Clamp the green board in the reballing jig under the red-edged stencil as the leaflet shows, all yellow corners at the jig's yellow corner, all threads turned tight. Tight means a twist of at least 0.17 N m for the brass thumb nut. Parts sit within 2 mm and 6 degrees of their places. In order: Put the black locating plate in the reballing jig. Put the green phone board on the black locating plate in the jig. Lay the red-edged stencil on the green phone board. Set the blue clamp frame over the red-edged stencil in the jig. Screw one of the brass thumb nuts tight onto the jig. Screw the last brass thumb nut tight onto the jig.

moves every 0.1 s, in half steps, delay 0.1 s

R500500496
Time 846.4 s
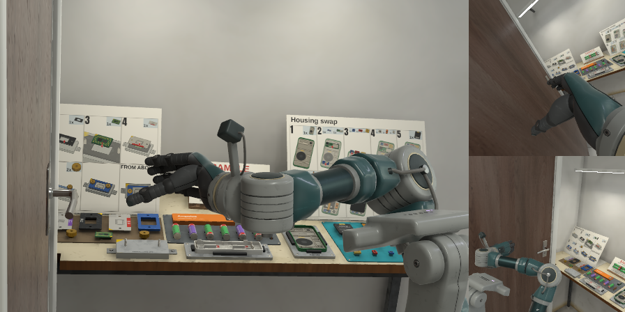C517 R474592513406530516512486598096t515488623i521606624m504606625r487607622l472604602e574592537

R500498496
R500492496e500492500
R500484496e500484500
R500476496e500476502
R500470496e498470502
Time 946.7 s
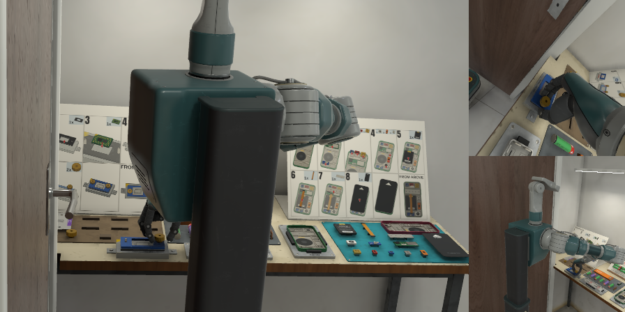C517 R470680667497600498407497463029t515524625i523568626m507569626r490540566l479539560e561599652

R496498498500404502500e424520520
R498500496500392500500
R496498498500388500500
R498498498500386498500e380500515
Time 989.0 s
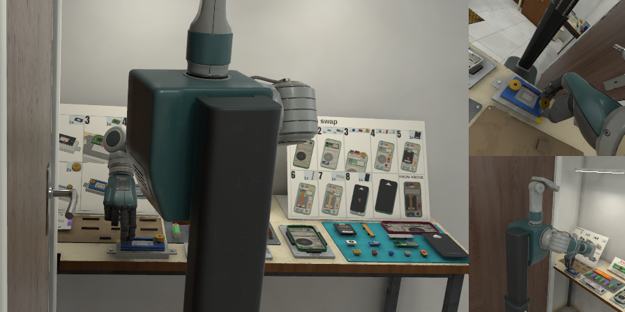C517 R450679663500600497496497400017t513528625i524559626m506561625r490543556l478542551e515612651

R502500492500612502500e622522503
R502500492500612502500e620520493
R500500494498610500500t506522493e612514485
R498500496500602502500
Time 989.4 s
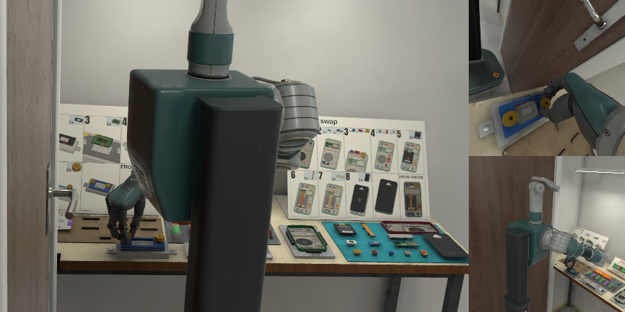C517 R450679663498600498424497435016t513529624i524557625m507563625r490543556l478542551e540616651

R500500496500594500500t506522493i498492497m499490496
R500500496500588500500
R500502494500582502500e547520477
R500500494502580502500e535540467
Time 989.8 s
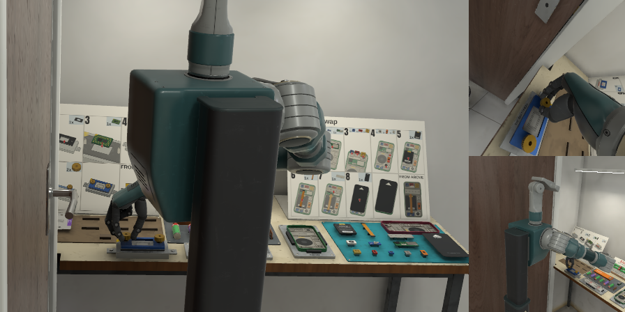C517 R450679663497600500400497494015t515530624i524558626m506563625r490543556l478542551e553617647

R500500496502582500500
R500500496502584498500t503519493i498490496m500488495
R500500496502588500500
R500500498502598500500
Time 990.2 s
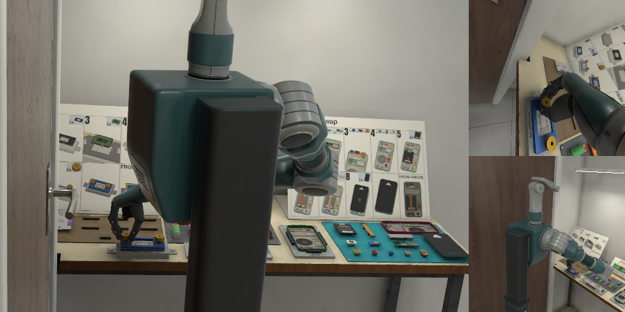C517 R449679663497600502415497553015t515531624i524559626m506564626r490543556l478542551e554628640

R500500500502606500500
R500500500502610498500
R502498500502612498500
R504498500502614498500t501518494e391542462
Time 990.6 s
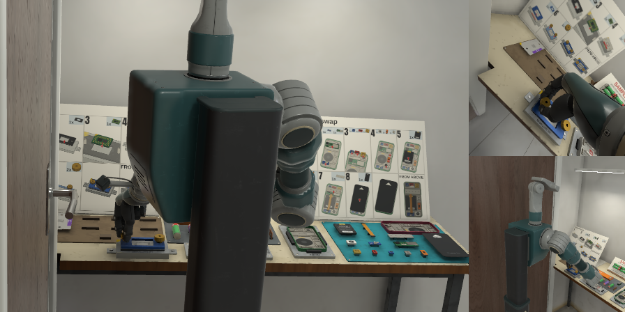C517 R449679664498600503478497598015t517531624i524559626m506564625r490543556l478542551e539642630

R504498500502602498500
R504498498502562496500
Rt499519494
R504498496500504498500
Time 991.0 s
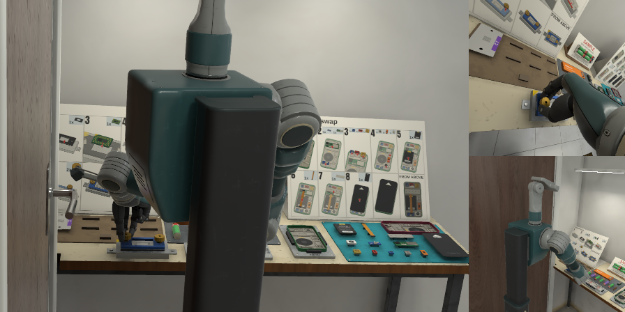C517 R449679664501600503526497597015t517531624i524559626m506563625r490543556l478542551e525646625

hold
Rt498513496i498492498m500492497
R506500494t499504499i500498499m500498499
R506500492500490498500t500499500i500501500m500501500
R506500494500450498500t500498500m500501500
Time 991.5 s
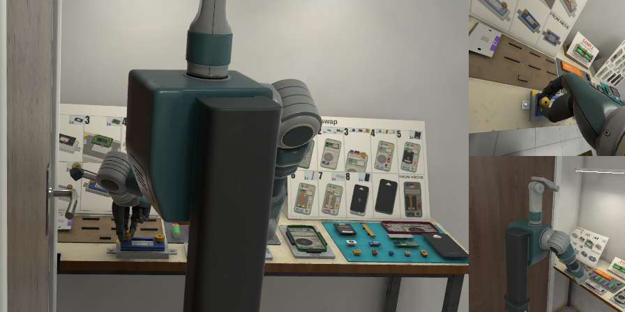C517 R450679664501600503525497597017t517530624i525561626m507564626r490543556l478542551e526646625

R506500496500410500500t499497500i499501500m500501500e597472536
R504500496500390500500t500497500m500502500
R502502494498388500500t499495500i499505499m500504500r500499502l500499501
R500502494498388500500t499497500i499505498m500503500r500498504l500499503e589434542
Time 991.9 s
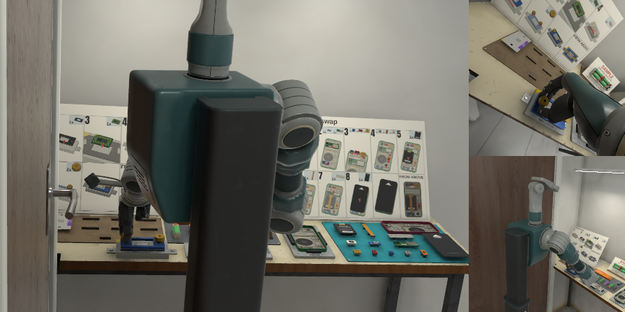C517 R451680664500600504462497593024t517527624i525566627m507566626r490543556l478542551e546639633

R500500494498390502500t498498500i499504498r500496505
R500496498498398502500i499502499r500498506l501498506
R500496498498408502500t499500500i500499500r500500504l500500503
R500496498498416502500m500499499r500501503l500500503
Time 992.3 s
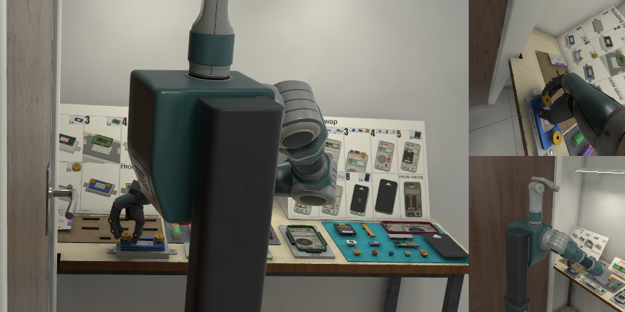C517 R450680663498600502408498540030t515525624i524570625m506569626r490540562l478539556e556624642

R500498500498420504500r500500502l500500502e489446536
R500498502498422502500r500500502l501499503
R498498500500420502500r500500502l501500501
R496496498500414502500l501500501
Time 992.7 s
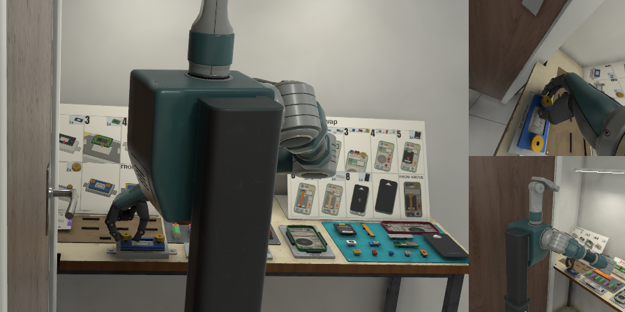C517 R451680664498600500402498482029t515525624i524569625m506569625r490540565l478539559e551616648

R498496498498410502500
R498496498498400500500
R498498498500392500500
R496498500500390500500e376478511
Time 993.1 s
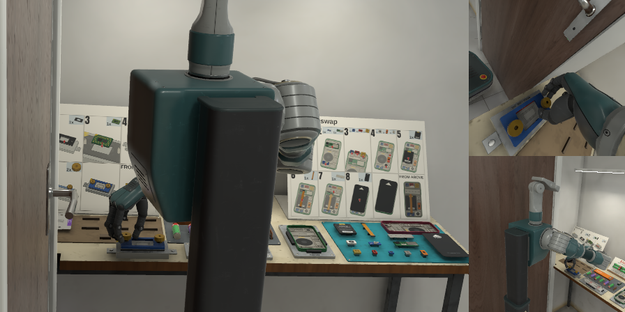C517 R450680663498600497437496423029t515525624i524569625m506569625r490541566l479539560e532616651

R498498498500390498500
R498496498500388498500e372464495
R498498498500388498500
R500498500502388498500
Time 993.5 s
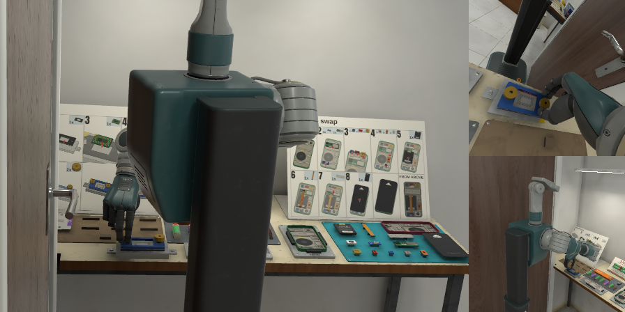C517 R450680663499600496514496401029t515525624i524569625m506569625r490541566l479539560e507610650

R500498498502388498500
R500498498502388498500e444478481
R500498498502400498500
R500498498502438498500
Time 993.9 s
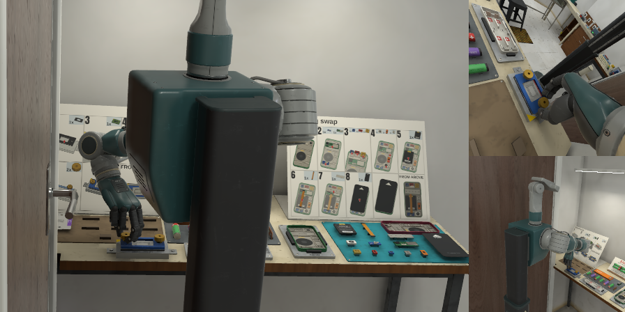C517 R449680663502600497582497442029t515525624i524569625m506569625r490541566l479539560e496606647

hold
R502500500
hold
hold
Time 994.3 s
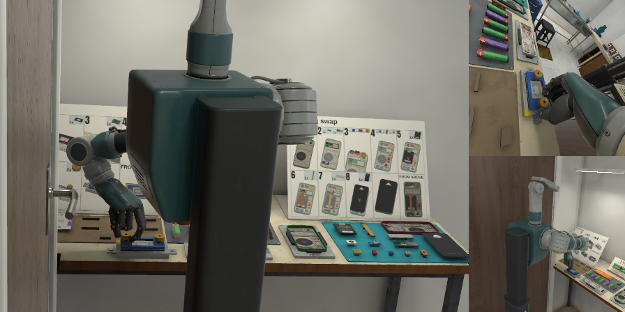C517 R450680663503600498590496458029t515525624i524569625m506569625r490541566l479539560e495605647

Ri500501500
Rt500505500i500497500m500496500
hold
Rt500505500i500496500m500496500
R500498498500502500500t500499500i500496501m500496501
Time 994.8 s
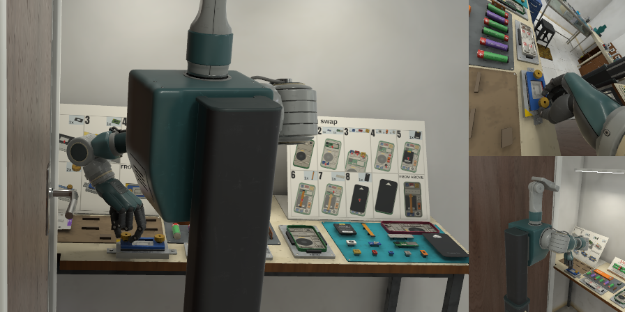C517 R450680663503600498590496457024t515527625i524566625m506565625r490541566l479539560e495605647

hold
R500498496500508500500t500503499i500501500m500501500
R500500496502546500500t501514497i499496498m500496498r500500499l500500499
R500500498502588500500t502524493i498491497m499491496r500500497l500500497e516512504
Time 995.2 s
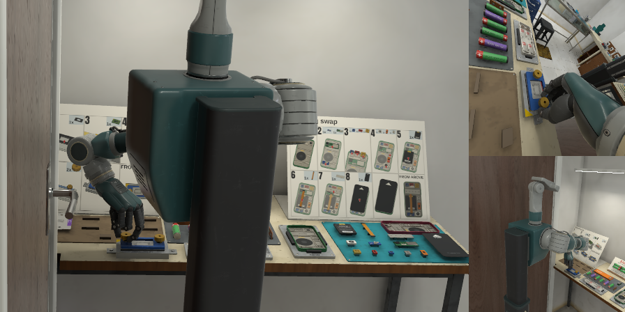C517 R449679663503600498587496451022t515527624i524564625m506563625r490541566l479539560e496606647

R504500500500606500500t503532488i498485495m499486494
R506500498500610500500t506534485i498484494m499487493r500500497l501500497
R506500496500612500500t507532487m500488494r500500497l501501498e584520520
R506500496500612500500t509528489i497487496m500490496l501501498
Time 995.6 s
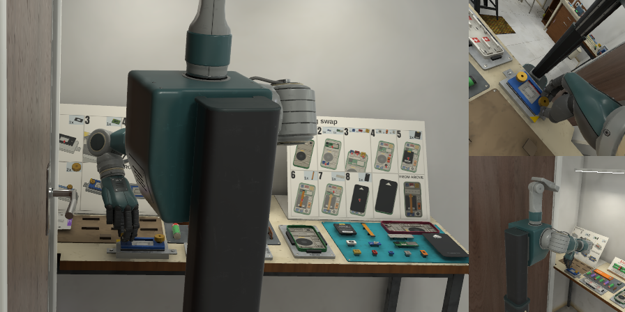C517 R449680664501600497528497404014t511531624i524561625m506559624r490540563l479539556e508610651

R506500496500612500500t510525491i497490497m500492497r500500497l500500498
R508500494500612500500t510522493i498492498m499494498l500500498e626524505
R508500494500612500500t510518495i499494498m500495498r500501497l500500498e626516497
R506502492500610500500t510514496i499495498m500496498l500501498e618510489
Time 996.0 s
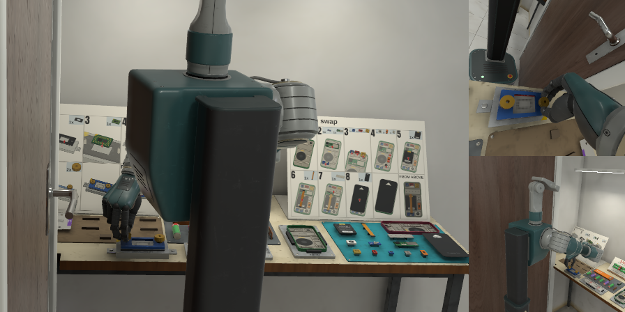C517 R449679664499600498448497414015t511531624i524562625m506560625r490540559l479540554e533614652

R506502490500600500500t510511497i499496498m500497498r500501498e600504486
R506502490500592500500t508509498m500497499r499501498l500501499e580498486
R506502488500586500500t508512497i499492498m500495498l500501499
R504502486500580502500t507517495i498488497m500491497r499501499e550516479
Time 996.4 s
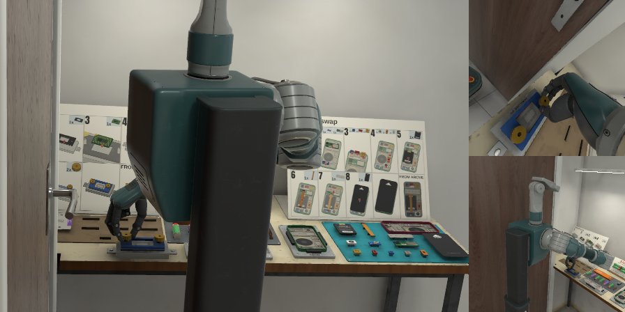C517 R450679665498600500404498471017t514532624i524565625m506562625r490542557l479541552e551613650

R502502484498578502500t507521493i498486496m500489496r500501499e537552461
R500502486498580500500t507520493e523568453
R500502486500582498500t507518494m500490496e507564456
R498502486502582498500t506515495i498489497m500492497
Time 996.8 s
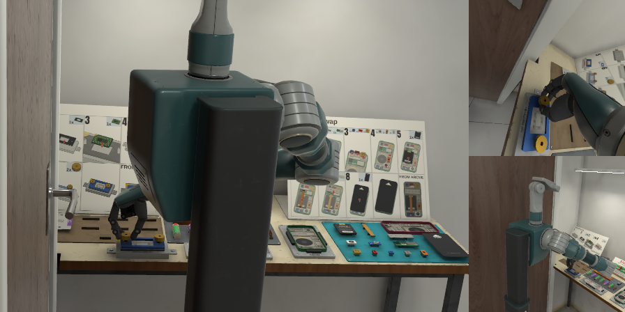C517 R450679665497600501404497529016t515533624i524565626m506561625r490543556l478542551e556625642

R498502488502592500500t506514496i498490497m500493497
R498502488500604500500t505514496i498489497
R496500490500610500500t505513496i498488496
R494500492502612498500t504512496e403558460
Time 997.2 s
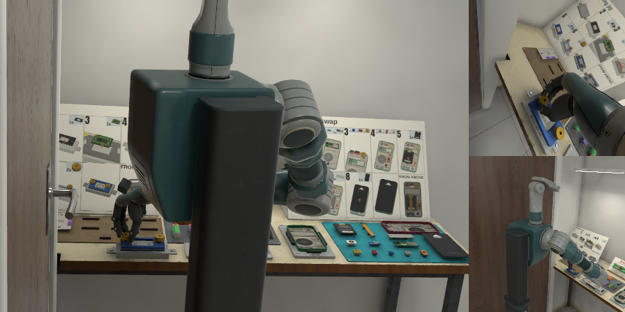C517 R451680664498600502447497585016t516533624i524565626m506561625r490543556l478542551e546639632

R494500494502612498500e391546464
R494500496502606498500t503513496m500495498
R496498494502570498500t503516495m500495498
R496498494502528498500t504518494i498488497m500494498
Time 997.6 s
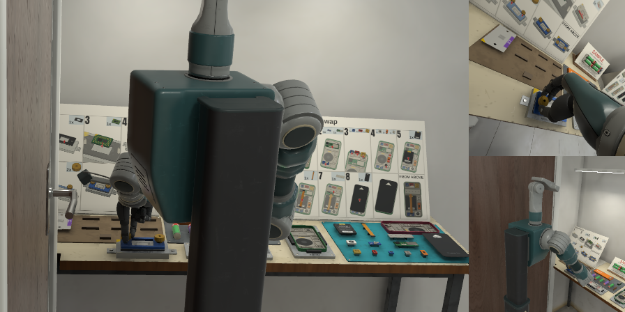C517 R451680664500600503521497598016t516531624i524564625m506560624r490543556l478542551e526647625

Rt504518494i498488496m500493497
hold
Rt503514496i498490497m500495498
Rt501505499i499496499m500498499
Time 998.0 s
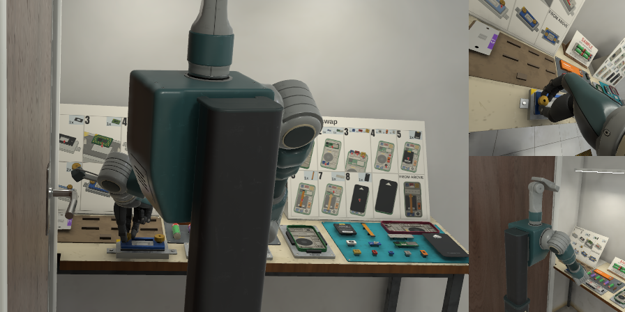C517 R451680664501600503527496596016t516531624i524564625m506560625r490543556l478542551e525647625

R498498498500494500500t500499500i500501500m500501500
R498500498500458500500t500499500i500501500m500501500
R498500496500414500500t500498500i500502500m500502500e589474532
R500500496498392500500t500498500i500502500m500502500
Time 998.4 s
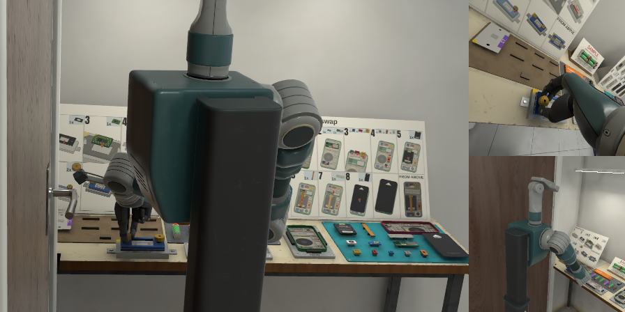C517 R450680664501600504495496600020t516529624i524566626m506563625r490543556l478542551e534644628

R500500496498390502500t500496500i500504500m500505500r500500501l500500501
R498500494498390502500m500506500r500500503l501498503e591438542
R498498496498390502500i499501500m501505500r500499503l501497504
R500498498498400502500m501503500r500498507l500499503
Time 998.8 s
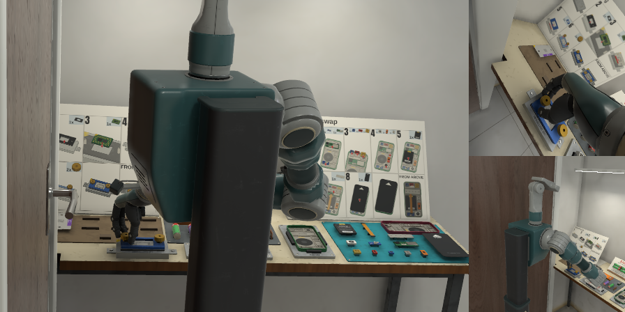C517 R450680663499600502423498564029t516526624i524570626m506569625r490542559l479540554e553632637

R502498498498410502500i500499500m501501500l500499502
R502500500498416502500i500499500m500499500r500500504l500500502
R500498502498420502500r500500502e491442540
R500498502498424502500r500500502l500500502
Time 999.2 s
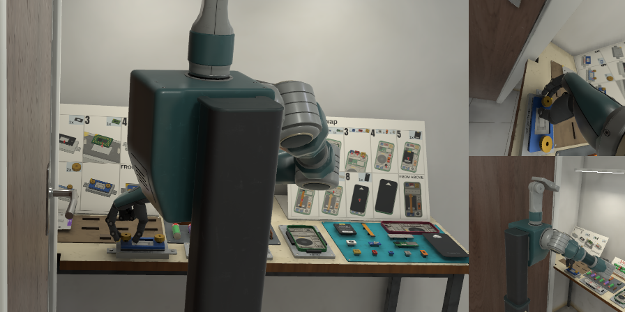C517 R450680663497600500400497505029t516526624i524569626m507569625r490541564l478539556e555619646

R498498502500422500500
R498500500500416500500l500500502
R496498498498412500500
R496496498498404500500l501500502
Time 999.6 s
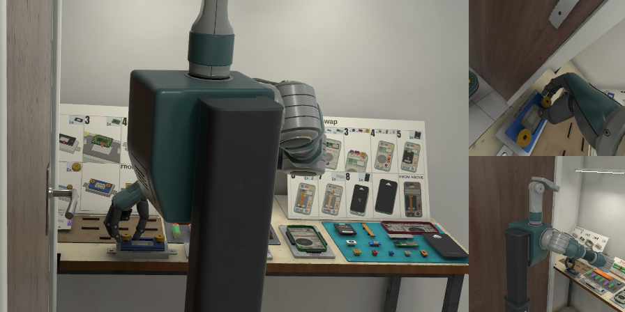C517 R450680664497600499415497448028t516525624i524569626m506569625r490541566l478539559e544617649

R498498498498394500500
R498498498500388500500e378480511
R498498496500388500500
R498498498500388498500e370462497
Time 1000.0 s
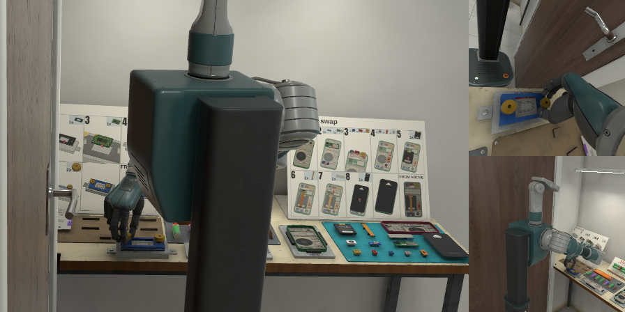C517 R450680663498600497479496402028t516525624i524569626m506569625r490541566l479539560e521614651

R500500498500388498500
R498496498502388498500t499500500
R500498496502388498500
R500498498502388498500e436478481
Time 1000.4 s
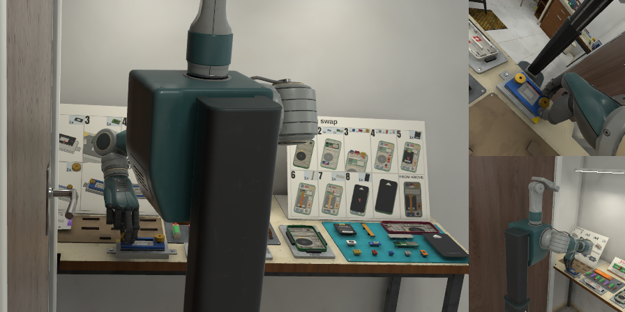C517 R449680663500600496557497418029t515525624i524569626m506569625r490541566l479539560e500608648

R500498498502394498500
R500498498502430496500
R502500498502472498500
hold
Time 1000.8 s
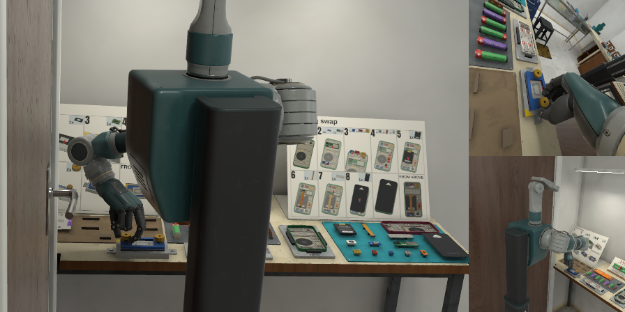C517 R450680663503600498590497457029t515525624i524569626m506569625r490541566l479539560e495605647

R500498498
Rt500502500i500497500m500498500
Rt500505500i500494500m500495500
Ri500494500
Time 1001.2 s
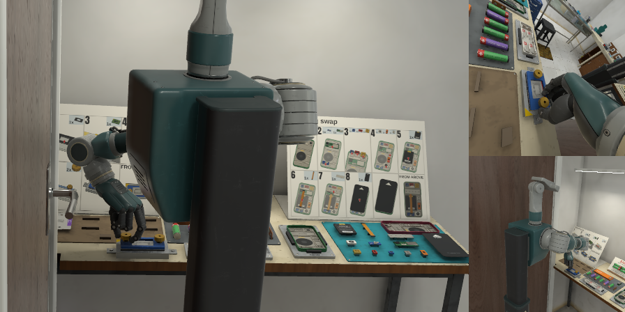C517 R450680663503600498590497457025t515527624i524566626m506567625r490541566l479539560e495605647

Rt500500499i500495500m500495500
R502500498500502500500t500506498i500497499m500498499
Rt502521493i498490496m499492496r500500498l500500498
R500498498500506500500t504535486i497484493m499487493r500500497l500500497
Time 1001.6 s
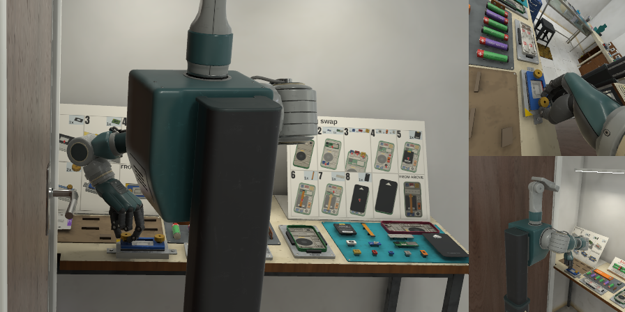C517 R450680663503600498590497457018t514528624i524562625m506562624r490541566l479539559e495605647

R500498498502542498500t506540481i497481492m499485492l501500497
R502498498502584498500t506538482i497480492m500487494r500500497l501501497
R504498498500606500500t507536484r500500497e536514509
R506498496500612500500t507533485i497481492m500489495l500500498
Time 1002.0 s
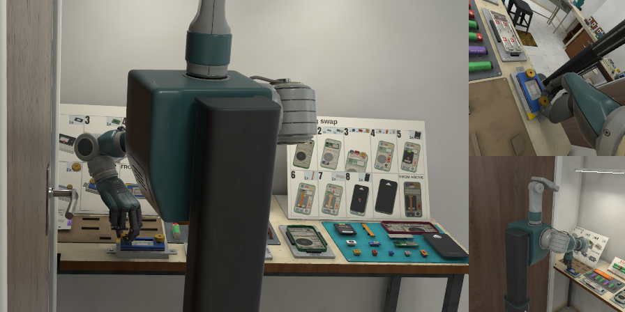C517 R449680663502600497558497418015t512531623i523562625m506560623r490541562l479540556e499608648

R506498496500612500500t507530488i498484494m499491496r500500497l500500498
R506500496500612500500t508525491i498487496m499493498l500500498e602524520
R506500494500612500500t509522493i497490497m499494498r500501497l500501498
R506500494500612500500t509519494i497491497m500496498l500501498
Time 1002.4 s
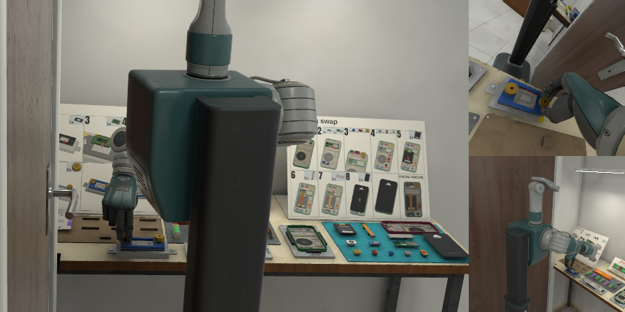C517 R449680664500600497479497402015t511530624i524561625m505560624r490541559l479540553e520612652

R506500494500612502500t509516495i498492497m500497499r500501498e624518497
R506500492500612502500t508515496m501498499l500501499
R506500492498604500500t508516495i499490497m500496499r499501499l500501499
R506502492498596500500t508520494i498488496m500493498
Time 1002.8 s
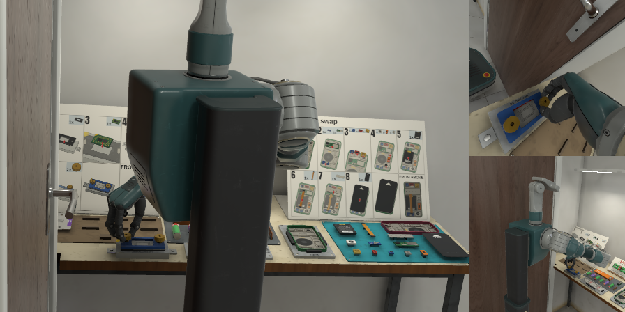C517 R450680664498600499415497447017t512531624i524563625m506562624r490542557l478542551e544615651

R504502490500588500500t508522492i498486495m500491496r499501499
R504502488500582500500r500501499e550510481
R502502488500578500500e537532471
R502502488500578500500t509521493i497485495e523544467
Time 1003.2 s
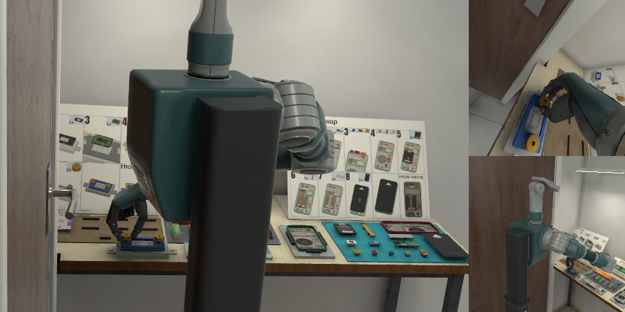C517 R450680665497600501400497506016t513532623i524563626m506562624r490543556l478542551e555617646

R502502488500580500500
R500502488500582500500
R498500488500592500500t507519493
R498500488500604500500t506518494m500492497
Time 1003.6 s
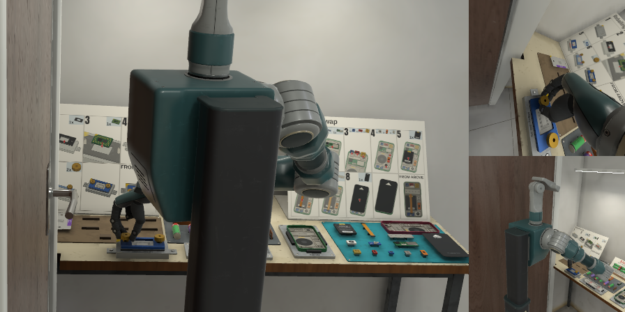C517 R450680664497600502422497563016t515532624i524565626m506561624r490543556l478542551e554629639

R498500490502610500500
R496500492502612498500t505517494m500493497e407560464
R496500494500612498500m500494498e391546466
R496500496502608498500t503517494
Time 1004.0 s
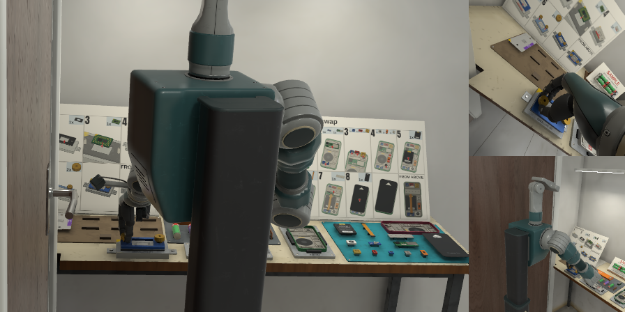C517 R451680664499600503493497600016t517531624i524564626m506560623r490543556l478542551e536642630

R496498494502574498500m500495498
R496498494502532498500
R498500496
hold
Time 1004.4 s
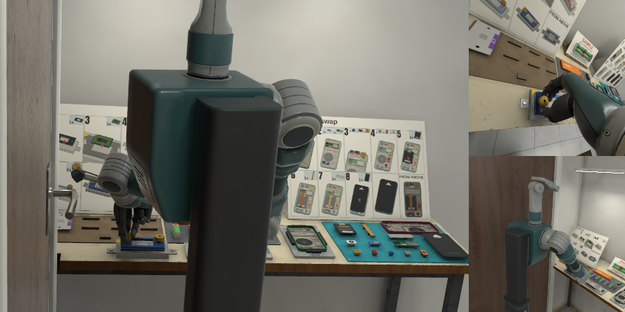C517 R451680664501600504526496596016t516531624i524564626m506560624r490543556l478542551e526645626

hold
hold
Rt502511497i499491497m500497499
R498498496500492500500t500502500i500498500m500499500
R498500496498454500500t500499500i500501500m500501500e548486521
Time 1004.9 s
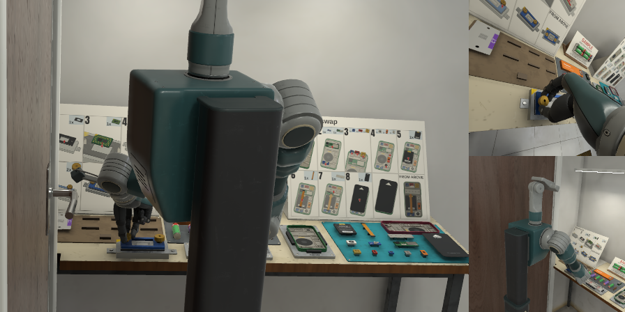C517 R450680664501600504524496597017t516531624i524565626m506561624r490543556l478542551e526645627

R498500496498412500500t500499500i499501500m500501500
R500500496498392502500t500498500i499501500m500502500
R500500496498390502500t500497500i500502500m500502500e603446538
R500500494498390502500t500496500i500503500m500503500
